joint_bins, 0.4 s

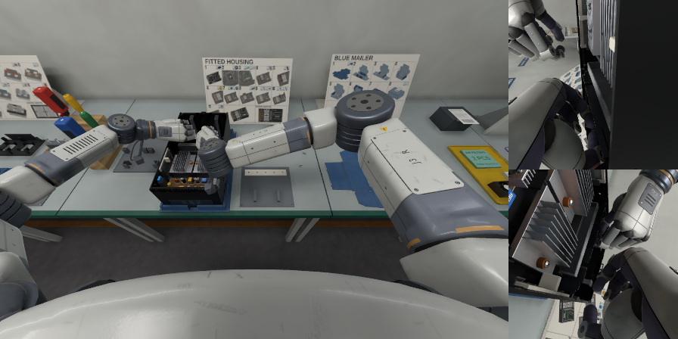R joints 86 2 -106 99 18 -74 33, 563 125 163, 74 -33 -59, 41 91 0, 9, tips 17 30 107, 18 64 108, 6 44 74, -10 40 66, -21 39 60. L joints 56 58 -68 81 139 -42 -137, 641 251 131, 74 -30 -60, 29 95 -13, 0, tips 18 -35 107, 19 -54 108, 7 -43 68, -10 -41 60, -21 -40 54. Torso joints 675. Base. Head 0 54. Camera 123 0 610, 58 0 -81, 0 -100 0

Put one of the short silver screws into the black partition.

128 128 128 128 128 128 128 25 128 128 128 128 128 128 128 128 128 128 128 128 128 128 128 128 127 128 129 127 129 129 1 128 128 128 128 128 128 128 128 128 128 128 128 128 128 128 128 128 128 128 128 128
